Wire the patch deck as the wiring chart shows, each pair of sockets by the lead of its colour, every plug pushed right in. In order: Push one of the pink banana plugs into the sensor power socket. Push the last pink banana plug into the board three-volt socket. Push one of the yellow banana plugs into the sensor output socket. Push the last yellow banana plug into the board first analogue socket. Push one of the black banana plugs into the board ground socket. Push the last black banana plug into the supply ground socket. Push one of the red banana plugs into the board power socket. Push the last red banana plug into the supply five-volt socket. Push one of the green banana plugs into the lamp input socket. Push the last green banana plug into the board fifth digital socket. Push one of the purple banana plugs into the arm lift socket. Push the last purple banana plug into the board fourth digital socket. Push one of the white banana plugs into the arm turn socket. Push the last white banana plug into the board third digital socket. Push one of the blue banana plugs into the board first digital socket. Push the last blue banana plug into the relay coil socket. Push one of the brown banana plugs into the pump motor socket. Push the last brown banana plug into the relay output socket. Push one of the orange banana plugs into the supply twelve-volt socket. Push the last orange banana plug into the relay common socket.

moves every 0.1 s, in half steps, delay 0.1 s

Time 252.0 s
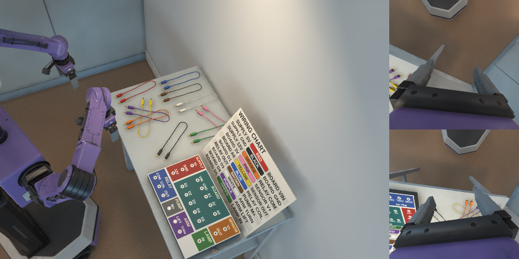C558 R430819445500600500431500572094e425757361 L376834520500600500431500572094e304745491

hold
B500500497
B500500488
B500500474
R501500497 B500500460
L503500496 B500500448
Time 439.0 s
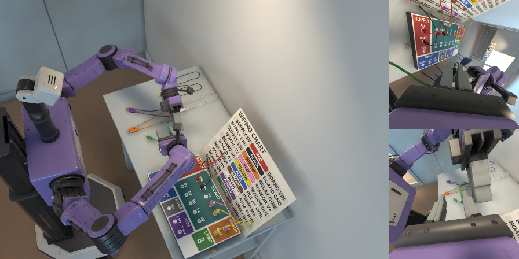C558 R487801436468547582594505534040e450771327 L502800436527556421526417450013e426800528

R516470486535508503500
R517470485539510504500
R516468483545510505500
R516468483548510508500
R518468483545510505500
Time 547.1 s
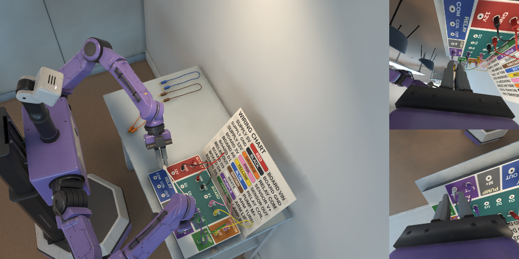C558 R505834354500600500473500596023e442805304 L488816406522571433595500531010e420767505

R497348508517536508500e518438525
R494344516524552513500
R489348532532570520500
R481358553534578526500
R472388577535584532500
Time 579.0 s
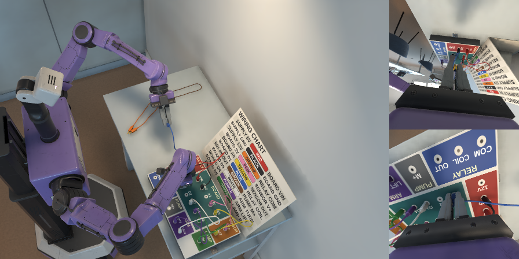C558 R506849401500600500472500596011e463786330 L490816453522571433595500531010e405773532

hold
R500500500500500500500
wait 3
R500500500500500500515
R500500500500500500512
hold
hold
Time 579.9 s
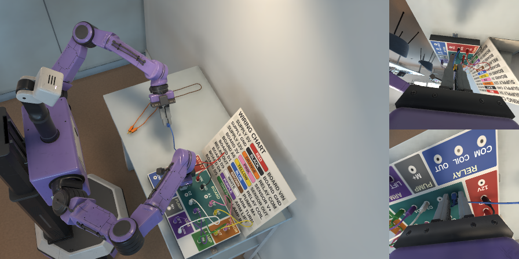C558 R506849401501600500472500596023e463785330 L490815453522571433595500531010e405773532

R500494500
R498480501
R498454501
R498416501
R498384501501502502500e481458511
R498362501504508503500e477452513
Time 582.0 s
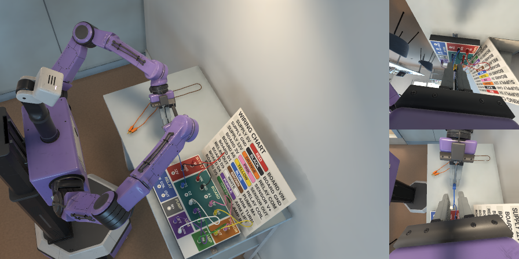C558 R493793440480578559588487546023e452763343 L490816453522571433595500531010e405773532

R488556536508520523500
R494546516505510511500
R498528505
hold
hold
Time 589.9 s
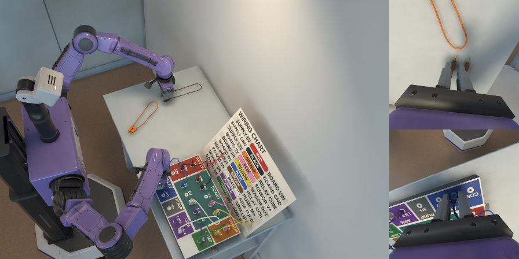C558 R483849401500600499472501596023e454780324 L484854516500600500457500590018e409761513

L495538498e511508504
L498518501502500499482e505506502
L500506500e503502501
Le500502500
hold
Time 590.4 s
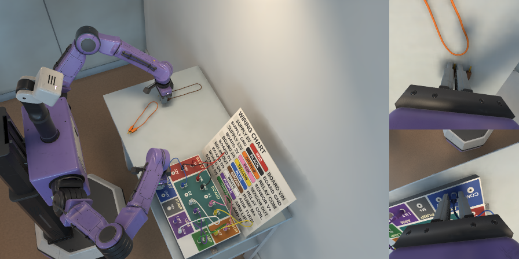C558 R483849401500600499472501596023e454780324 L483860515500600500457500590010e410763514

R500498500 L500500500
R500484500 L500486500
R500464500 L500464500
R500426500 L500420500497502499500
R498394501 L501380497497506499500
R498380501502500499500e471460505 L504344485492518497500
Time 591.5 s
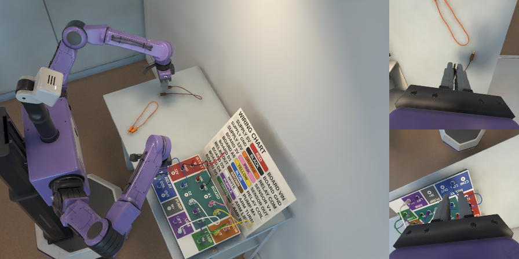C558 R484824403498600503479497598023e448772325 L485824507504599489481511598010e400756515

R542476560536580525500e514498516 L543456352469588466500
R545476563537584531500e517502516 L544478349469586462500
R546474565535584537500e519502517 L545490346470584455500
R546472565535582541500e519500522 L545496346471582452500
R546472565532580545500e520500524 L543500347473580447500
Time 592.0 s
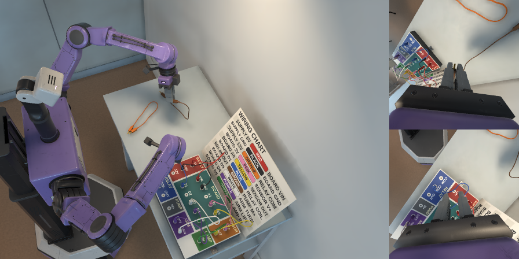C558 R491819414489596527532477592023e451771329 L493813479512593464542528586010e405760517

R546472565530580550500e521502526 L542508350474578444500
R546472565528578555500e524504526 L541526352475572439500
R546472565527574558500e526506527 L541544361478566440500
R543474557524564555500 L532552385482552447500
R536478549521554550500 L525548413486538460500
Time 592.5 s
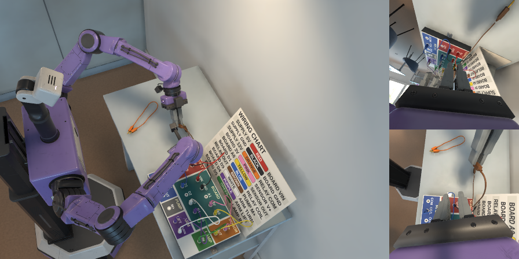C558 R500813427481582554581482556023e455770334 L501816450519579441587515548010e415769518

R527484534515538537500 L515532447490522474500
R515488522511524524500 L507518472
hold
hold
hold
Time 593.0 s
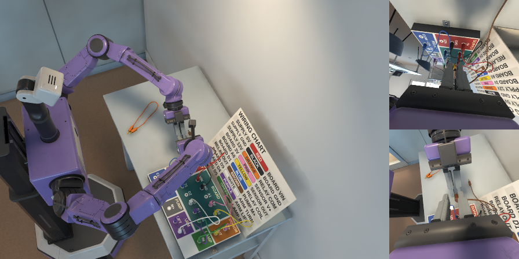C558 R506810433478571567595500532022e458771337 L505823439522571433595500532010e420776518

R500500500500500500500
hold
hold
hold
hold
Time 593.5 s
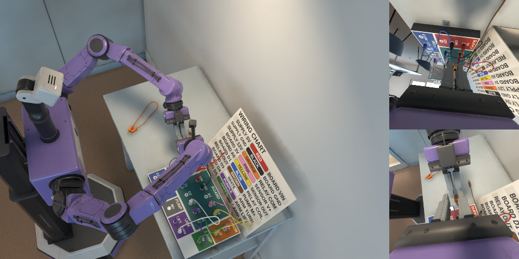C558 R506810434478571567595500531023e458772337 L505823438522571433595500532010e421776518

R501510502
R501522502
R502540504
R501552506
R500550509
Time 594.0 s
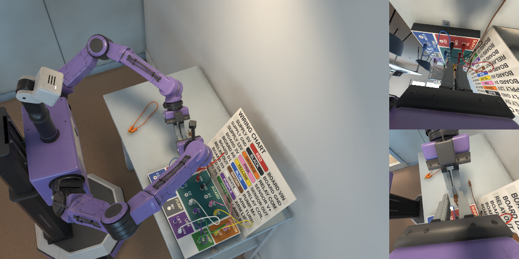C558 R506812434478571567595500531023e458772337 L505823438522571433595500532010e421776518

R499538512
R497522508
R498510505500500500478
hold
hold
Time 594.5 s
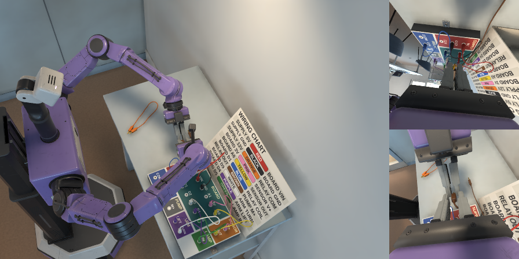C558 R506819435478571567595500531017e460774338 L505823439522571433595500532010e421776518

hold
L499498498500500500514
L499498498500500500508
hold
hold
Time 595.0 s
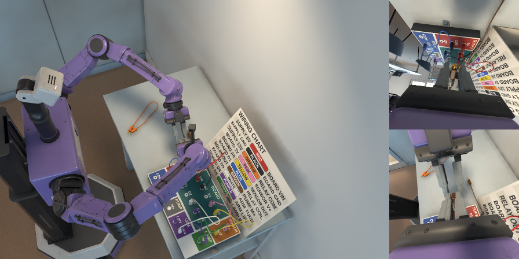C558 R506820435478571567595500531011e460774338 L505823438522571433595500532024e421776518

L499500503
L496498511
L493492523502500499500
L494488543508500503500
L498484561519500507500
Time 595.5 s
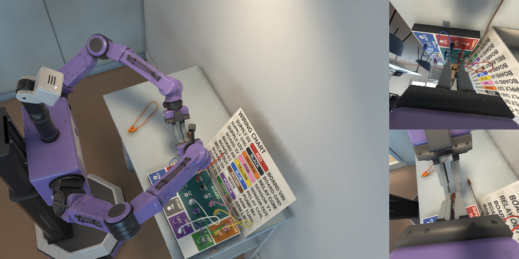C558 R506820435478571567595500531011e460774338 L504822439522571433595500532018e420776519

L513494574538500515500
L531506580557498522500
L547534582575496527500
L555562584584494529500
L553592579582494528500
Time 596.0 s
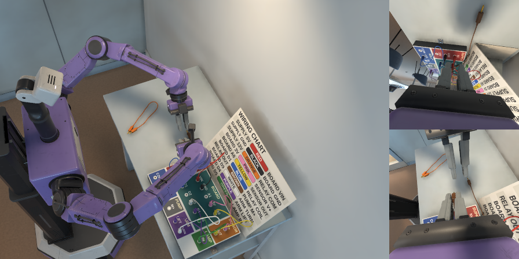C558 R506820436478571567595500531011e460774338 L507822453515587453595501532018e422772511

L546612569574496525500
L532606549554496516500
L521588530536498510500
L509554514
hold
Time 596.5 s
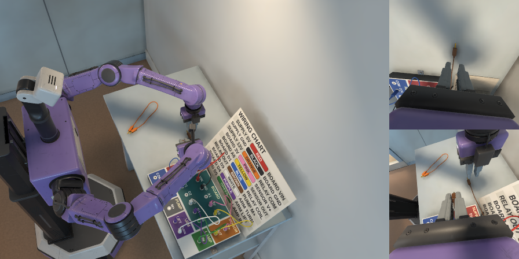C558 R506820435478571567595500531011e460774338 L516841466501600496594501535018e434783490

L501510502
hold
hold
hold
hold
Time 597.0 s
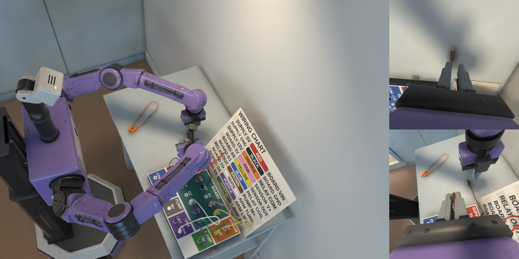C558 R506820435478571567595500531011e460774338 L516844466500600500593500536018e435785489

L492514511500496500504e499496516
L485532520500492500500e492490530
L478560528500486500500e491490542
L477582531500486500500e495498540
L482582522e498506529
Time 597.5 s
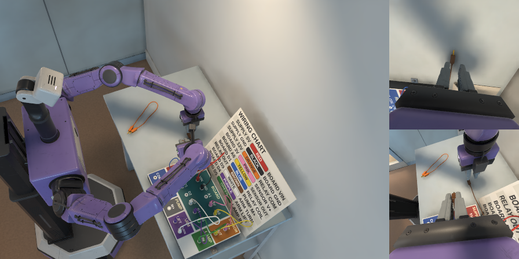C558 R506820435478571567595500531011e460774338 L515848469500600500592500539022e434784492

L491566513e503512516
L495538504e503510507
L498518501500500500478
hold
hold
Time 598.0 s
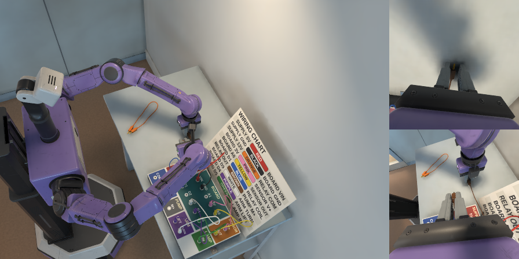C558 R506820435478571567595500531011e460774338 L513860472500600500590500543022e435786496

hold
L500496500
R499500498499498498500 L500482500
R497500493502494495500 L499460498
R492500473506482484500 L493418490495500498500
R486500451511468471500 L483376477485502496500
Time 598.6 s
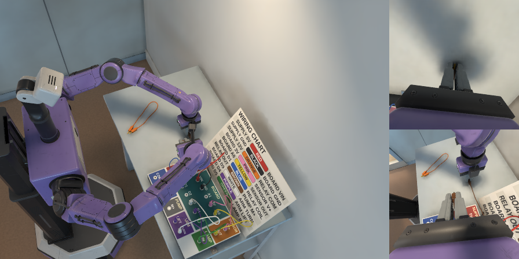C558 R506820435478571567595499532011e460774338 L513859472500600500590500543010e434785496

R480498421515448453500e479542422 L464340453468504489500
R474498397519434438500 L445322431450508484500
R469500382514422427500 L430332409436510477500e411424593
R467504374505414422500 L420354396428512474500e409448607
R467506370484408419500 L415396390425514471500e415478615
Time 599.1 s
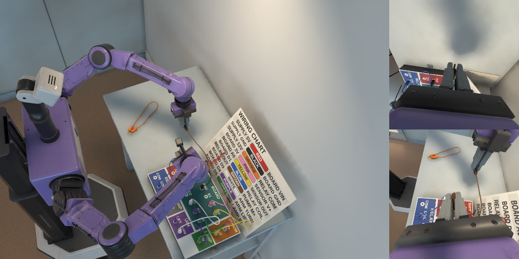C558 R502820420478571567574467559011e455782323 L506830462508597478592501540010e423770504

R472510365464404420500 L411432392427512472500e426500610
R474516360442402424500 L410464394440510475500e439510591
R475522359428404432500 L411480400453508480500
R480538368425420449500 L414490408470504488500
R483558384430440464500e486512484 L421496418
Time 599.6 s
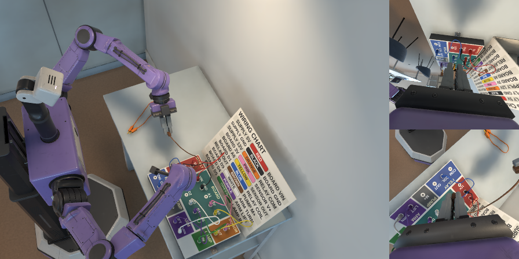C558 R496822394487592536501464593011e447787313 L489816441521576438595500532010e409768523

R489580417448466478500e496534482 L440498438
R493592448465484488500e503546483 L458500458
R497588475
R500574491492498497500 L491502491
R499548498
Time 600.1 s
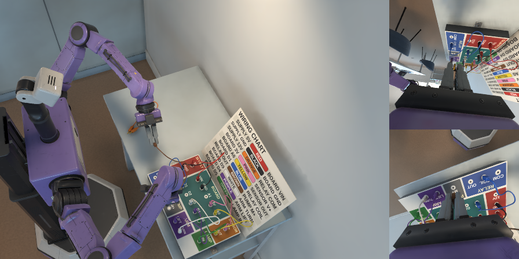C558 R493837378498600501472499596011e446793310 L477815429522571433595500532010e405765524

R500526500 L497500499
hold
R500504500
hold
hold
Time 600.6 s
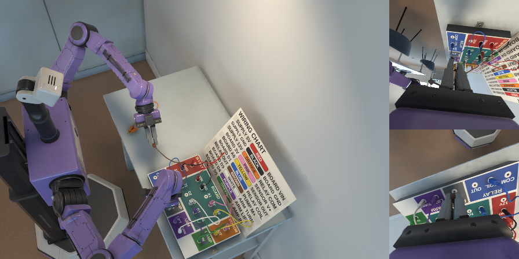C558 R493843377499600499472500596011e446795309 L477816429522571433595500532010e405765523

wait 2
R500504500
R501508502
R501514502
R503514501
R500516500
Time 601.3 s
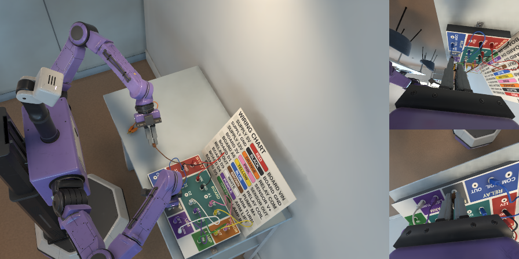C558 R493844378499600499472500596011e446796309 L477816429522571433595500532010e405765524

R500514500
R500516500 L500500500
R500516500
R500518500
R500518500
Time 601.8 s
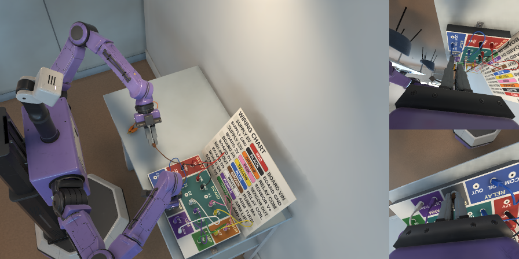C558 R494847378499600500472500596011e446797309 L477815429522571433595500532010e405765524

R500520500
R500522500
R500524500
R500520500
hold
